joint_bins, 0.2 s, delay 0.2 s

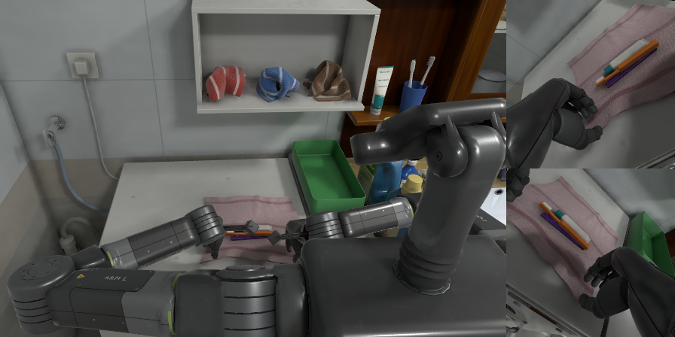R joints 75 8 -93 115 33 -98 95, 371 80 38, 4 0 -100, 99 15 4, 20, tips 15 30 124, 21 64 125, 4 64 125, -12 65 121, -28 67 109. L joints 49 76 -64 134 36 -65 65, 392 284 37, 4 0 -100, -100 1 -4, 20, tips 15 -29 124, 21 -64 125, 4 -65 125, -12 -65 122, -27 -67 109. Torso joints 292. Base. Camera -301 249 786, 81 -7 -58, -6 -100 3

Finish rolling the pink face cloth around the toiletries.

126 129 124 126 125 131 129 53 128 128 128 128 128 128 128 128 128 128 128 128 128 128 128 124 127 126 126 123 131 130 54 128 128 128 128 128 128 128 128 128 128 128 128 128 128 128 128 128 128 128
